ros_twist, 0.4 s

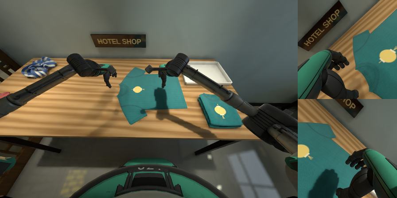R 544 -75 929, 10 1 -99, 99 11 10, 64, tips 15 8 124, 21 87 126, 4 87 125, -13 88 121, -27 87 110. L 544 211 930, 11 -2 -99, -98 14 -11, 66, tips 15 -6 124, 21 -87 125, 4 -87 125, -13 -88 122, -27 -94 107. Base. Head 0 48. Camera 117 0 1323, 60 0 -80, 0 -100 0

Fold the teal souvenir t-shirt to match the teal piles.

right_twist: {linear: {x: 0.088, y: -0.081, z: -0.009}, angular: {x: 0.00, y: 0.05, z: -0.07}}
right_gripper: {position: 0.051}
right_thumb: {thumb_x: 0.000, thumb_y: 0.004, thumb_z: 0.000}
right_index: {index_x: 0.000, index_y: -0.007, index_z: 0.000}
right_middle: {middle_x: 0.000, middle_y: -0.007, middle_z: 0.000}
right_ring: {ring_x: 0.000, ring_y: -0.007, ring_z: 0.000}
right_little: {little_x: 0.000, little_y: 0.005, little_z: 0.000}
left_twist: {linear: {x: 0.081, y: -0.031, z: -0.010}, angular: {x: 0.00, y: 0.05, z: 0.17}}
left_gripper: {position: 0.051}
left_thumb: {thumb_x: 0.000, thumb_y: -0.007, thumb_z: 0.000}
left_index: {index_x: 0.000, index_y: 0.007, index_z: 0.000}
left_middle: {middle_x: 0.000, middle_y: 0.006, middle_z: 0.000}
left_ring: {ring_x: 0.000, ring_y: 0.008, ring_z: 0.000}
left_little: {little_x: 0.000, little_y: 0.014, little_z: 0.001}
cmd_vel: {linear: {x: 0.000, y: 0.000}, angular: {z: 0.000}}
head: {pan: 0.00, tilt: 0.00}
